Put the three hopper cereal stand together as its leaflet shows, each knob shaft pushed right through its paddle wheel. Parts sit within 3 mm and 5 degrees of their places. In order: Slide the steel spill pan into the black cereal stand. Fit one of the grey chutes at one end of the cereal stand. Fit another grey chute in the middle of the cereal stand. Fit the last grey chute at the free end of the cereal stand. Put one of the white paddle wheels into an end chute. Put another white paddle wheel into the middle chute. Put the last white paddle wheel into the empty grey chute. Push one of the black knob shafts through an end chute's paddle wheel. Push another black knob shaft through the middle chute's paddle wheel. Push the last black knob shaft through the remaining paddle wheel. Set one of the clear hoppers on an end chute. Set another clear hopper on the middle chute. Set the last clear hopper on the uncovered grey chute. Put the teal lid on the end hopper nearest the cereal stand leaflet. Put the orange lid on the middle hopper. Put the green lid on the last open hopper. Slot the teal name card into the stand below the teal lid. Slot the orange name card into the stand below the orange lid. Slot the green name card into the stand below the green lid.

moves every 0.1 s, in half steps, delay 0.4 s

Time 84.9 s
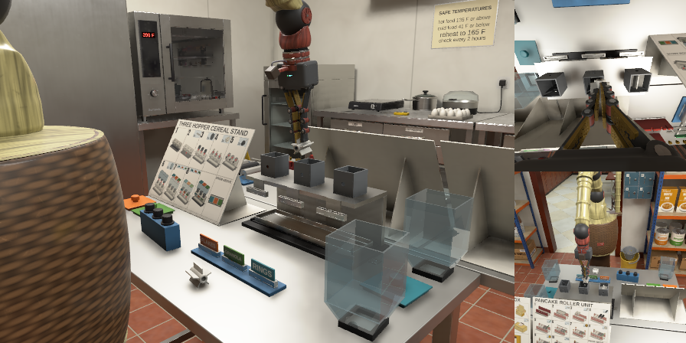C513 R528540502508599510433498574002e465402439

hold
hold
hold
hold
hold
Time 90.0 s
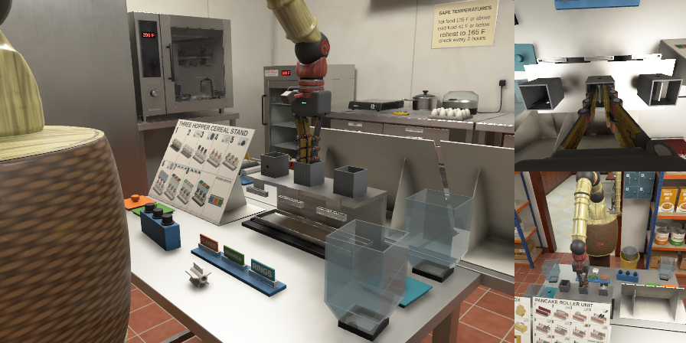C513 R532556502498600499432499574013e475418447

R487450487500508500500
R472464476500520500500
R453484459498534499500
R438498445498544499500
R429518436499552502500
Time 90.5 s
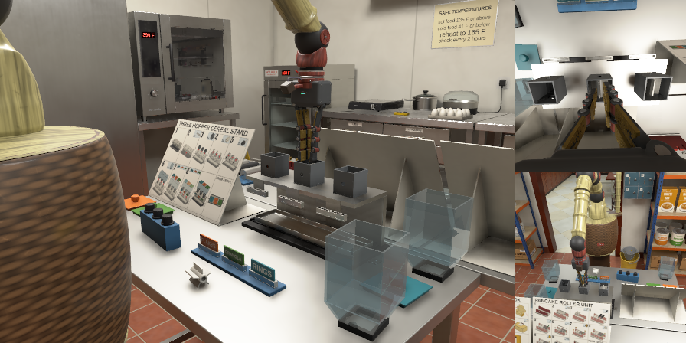C513 R532549502498600499432499574013e473413445

R427530435500554500500
R427544435498554499500
R428550438497552501500
R428554438499552502500
R431552436500552500500
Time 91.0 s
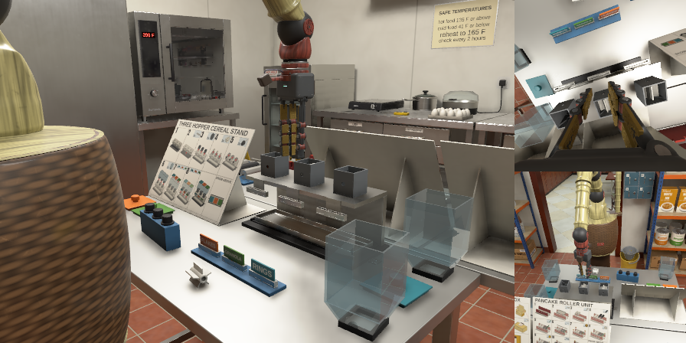C513 R519547491499600500459500591038e466403439

R429552436500552500500
R427552435500552500500
R429552436500552500500
R429552436500552500500
R428552438500552500500
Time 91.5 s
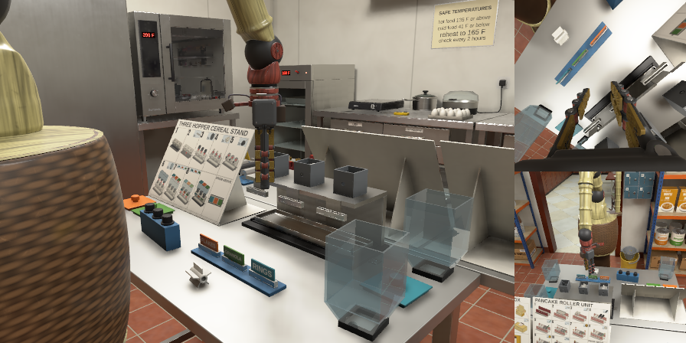C513 R501560475499600499506501600045e462401436

R428554438499552502500
R431552436499550502500
R434550440498548499500
R448538453500538500500
R465524467500526500500
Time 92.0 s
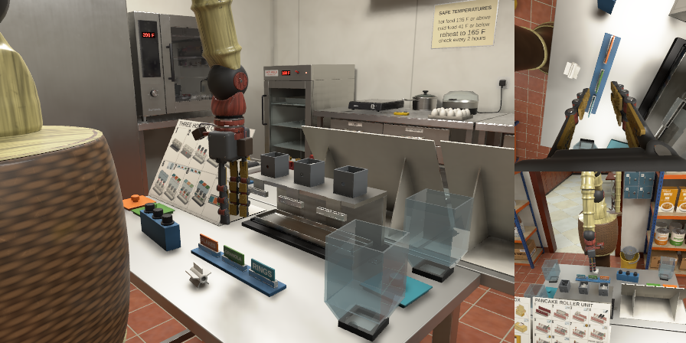C513 R482574458499600500552501586045e460405435

R483510482500514500500
hold
hold
hold
R499498497
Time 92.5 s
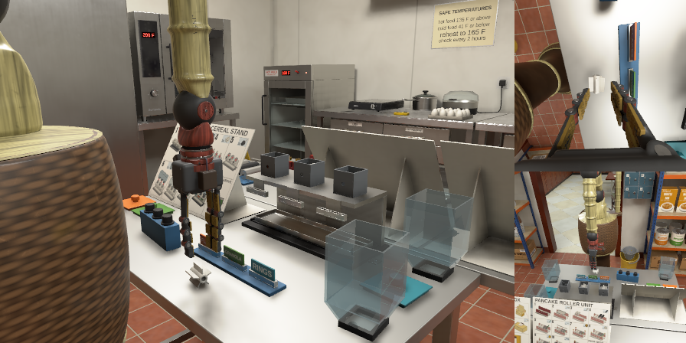C513 R468586445499600499579502561045e461413437

hold
hold
R499498497
hold
hold
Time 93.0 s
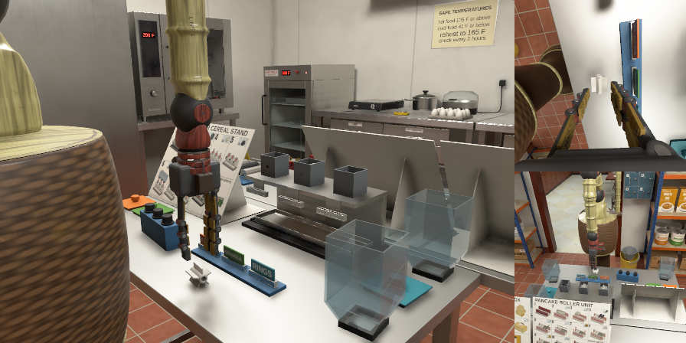C513 R467587444499600499581502559045e461413437

hold
R498502499
R496508499502502501471
R494518498
R494522500503502499500
R494524498
R498524499
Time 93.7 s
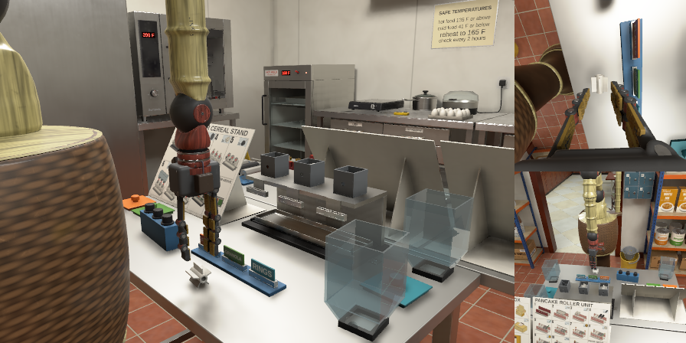C513 R467587444499600499581502559045e461414437

R500520500
R500512500
hold
hold
hold
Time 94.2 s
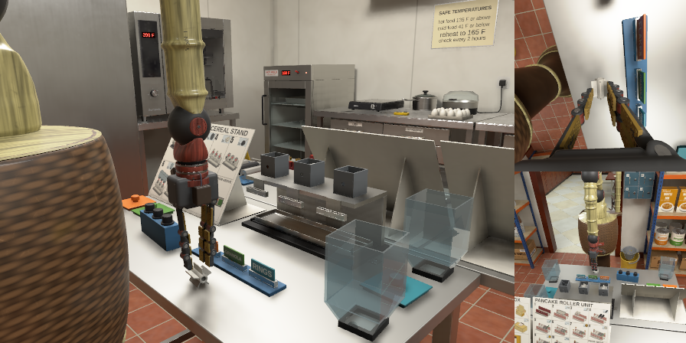C513 R466593445499600500582501558024e458420435

R499498497500502500484
hold
R499498497500500500500
hold
hold
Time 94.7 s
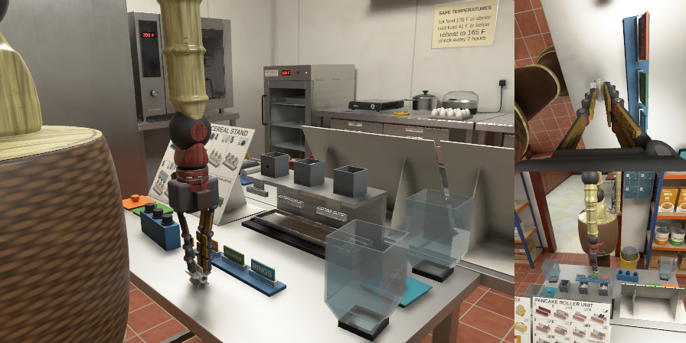C513 R466595445499600500581501558016e458422435

hold
hold
hold
hold
hold
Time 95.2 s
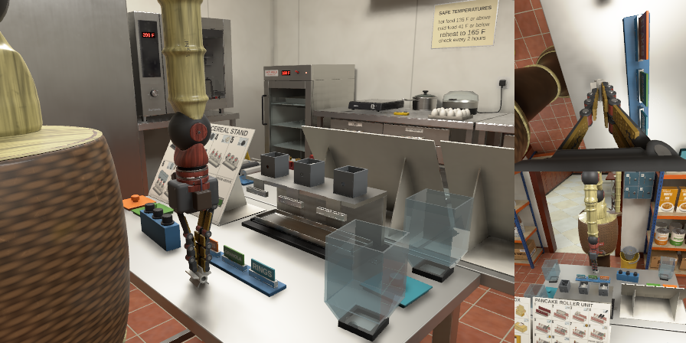C513 R466595445499600500582501557003e458422436

R499486497
R503474499500498500500
R515454505502492501500
R534442512504482501500
R559432520504472499500
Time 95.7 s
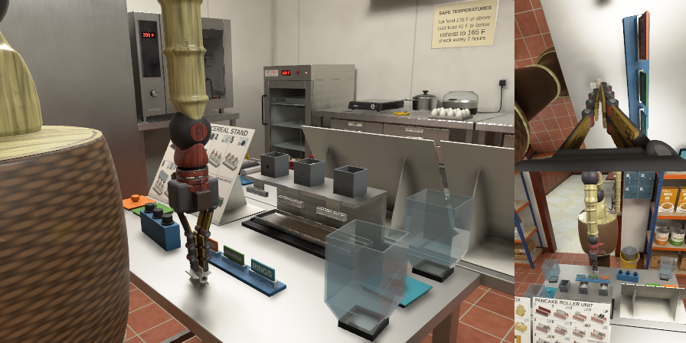C513 R466595445499600500582501558002e458422436

R574432525504462499500
R585434531507456498500
R588436534508454496500
R586436532508452496500
R586434532508450494500
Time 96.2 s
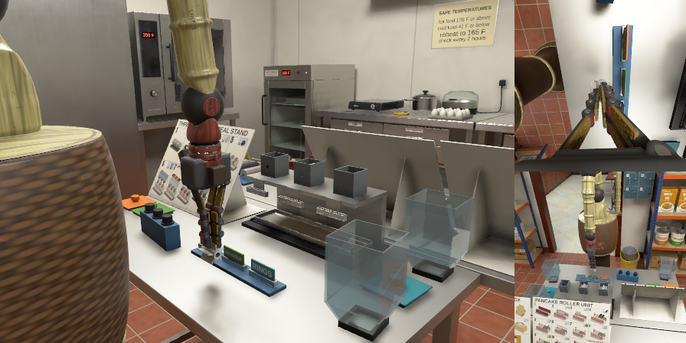C513 R475582448500600503572499570002e457412430

R588434534509450492500
R588434534507450492500
R586436533505450491500
R588436534505450491500
R586436532503450491500
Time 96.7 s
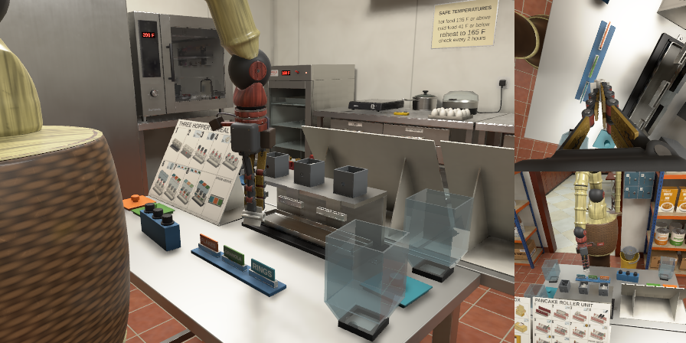C513 R498566457500600510536491593002e458405421

R586434533500450487500
R586436533497450484500
R586442533495450484500
R588454534494448485500
R586470533492448487500
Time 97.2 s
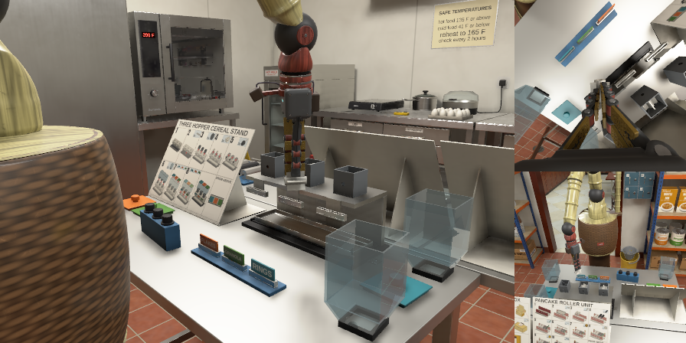C513 R522550466501599514490486598002e462402418

R578490531492454487500
R564508524494462487500
R537516515497476490500
R513518505499488496500
R500510500
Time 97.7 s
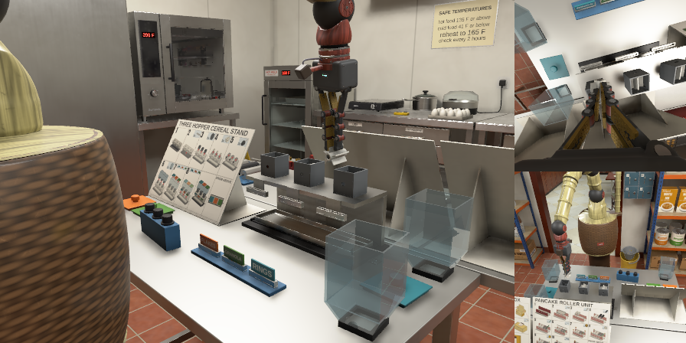C513 R545539475506599511445494583002e469405422

R496500499501500498500
hold
hold
hold
hold
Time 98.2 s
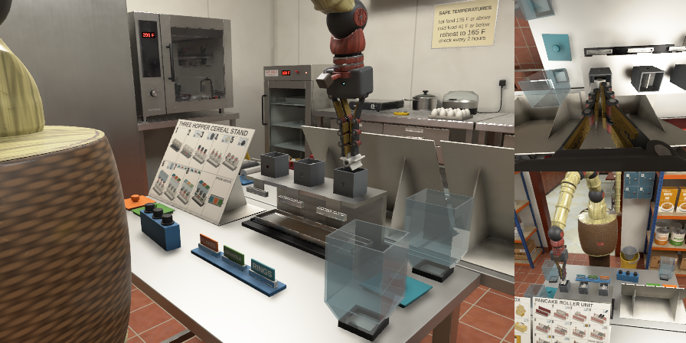C513 R553543478509599510433499574002e474411425

hold
R496496501
hold
hold
hold
R496496499
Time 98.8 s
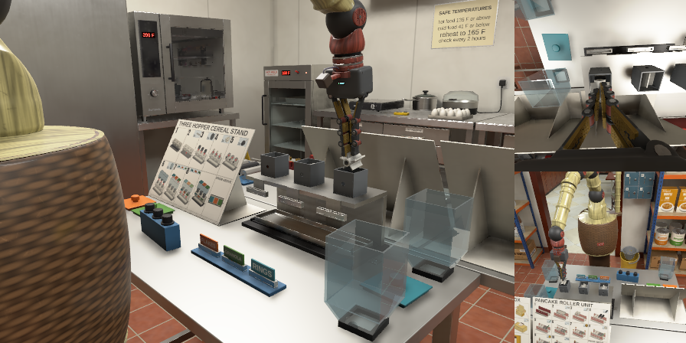C513 R553543478510599510433499574002e474411425

R494500498
R493504496
R494508498498500499500
R496506499
R496506499
R495504496
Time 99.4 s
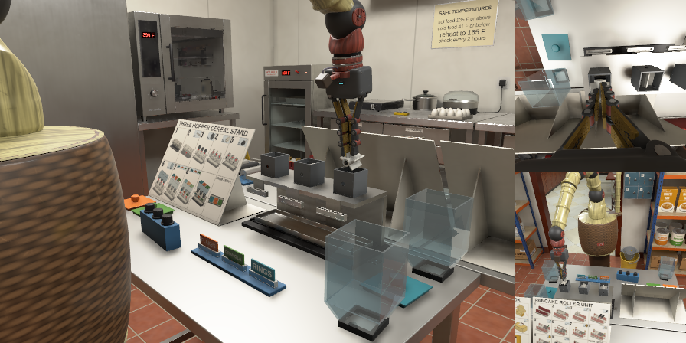C513 R552543478510599510433499574002e474411425

R493502496
R495500496499500502500
R496502499496500507500
R499504502490500509500
R502506505487500513500
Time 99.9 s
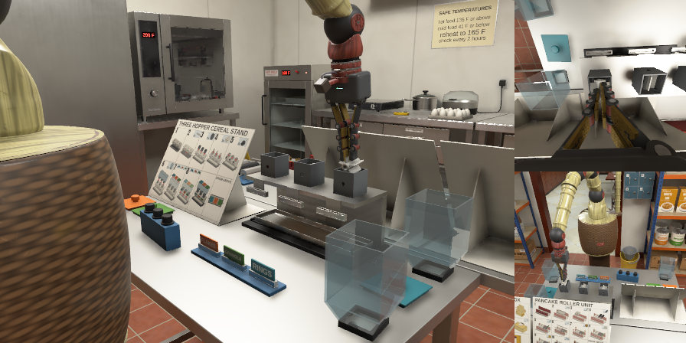C513 R552546478510599509433500574002e474413426

R502506505490500511500
R501506503492500510500
R500506500494500504500
R498504499497500501500
R496506501
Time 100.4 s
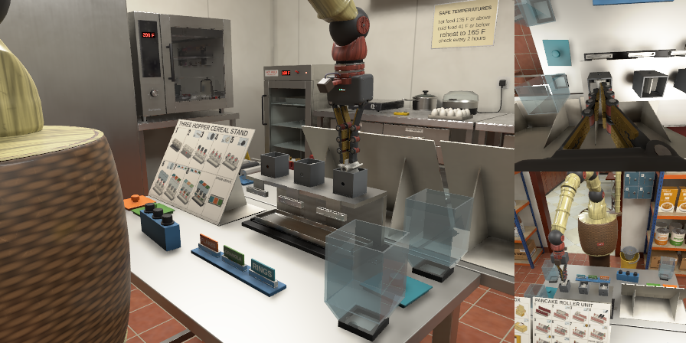C513 R552547478503600504433500574002e478416429

R496508501500500500500
R498510499
R498510499
R498508499
R496508499
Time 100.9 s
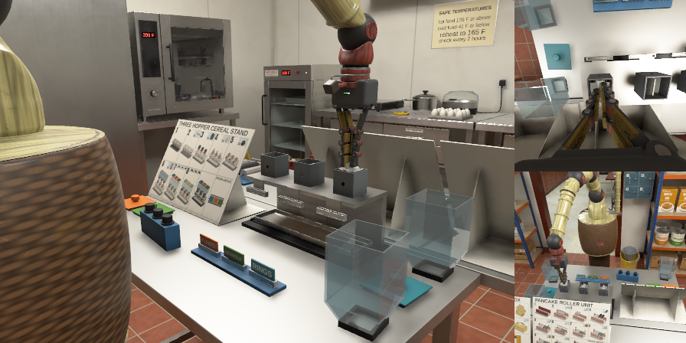C513 R553550479498600499433500574002e481421431

R496506499
R496508499
R498508499
R498508499
hold
